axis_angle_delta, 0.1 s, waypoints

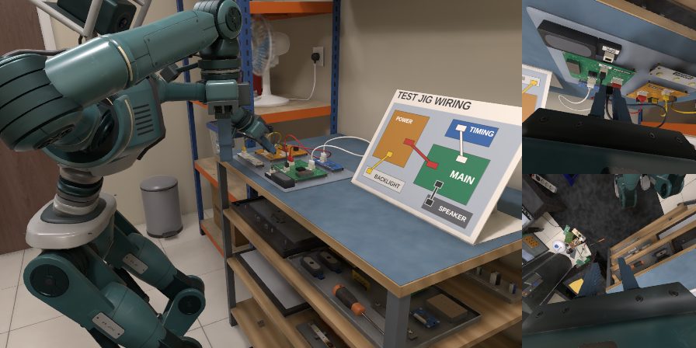R 315 -324 243, 0 0 -100, 0 100 0, 33. L 453 201 92, 61 26 -74, -41 91 -1, 13. Base. Camera 316 -963 424, 8 94 -33, 99 -10 -4

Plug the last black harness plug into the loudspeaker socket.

right position: 0.1 0.1 0.1; rotation: -0.63 -0.77 0.13 0.8
left position: -0.6 -0.8 -1.1; rotation: 0.47 0.17 -0.86 3.9; gripper: 0.0
base: 0.0 0.0 0.0
